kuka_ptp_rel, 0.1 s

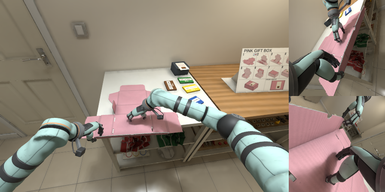R joints 58 35 -55 84 98 -65 -29, 514 -35 874, 18 1 -98, 0 100 1, 62, tips 10 3 104, 17 78 105, 4 77 105. L joints 25 43 -26 129 70 -97 51, 408 154 921, 0 0 -100, -84 55 0, 20, tips 13 -25 103, 18 -56 104, 4 -60 105. Torso joints 277. Base. Head -8 38. Camera 124 -11 1410, 73 -11 -68, -14 -99 1

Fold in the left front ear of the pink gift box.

R: GRIP(61.9)
L: PTP_REL {A1 -0.13, A2 -0.09, A3 -0.05, A4 -0.26, A5 -0.28, A6 0.34, A7 -0.35}
L: GRIP(20.3)
L: SET_thumb({thumb_x 0.1, thumb_y -0.9, thumb_z 0.1})
L: SET_index({index_x -0.1, index_y 0.9, index_z 0.2})
L: SET_middle({middle_x 0.0, middle_y 1.3, middle_z 0.3})
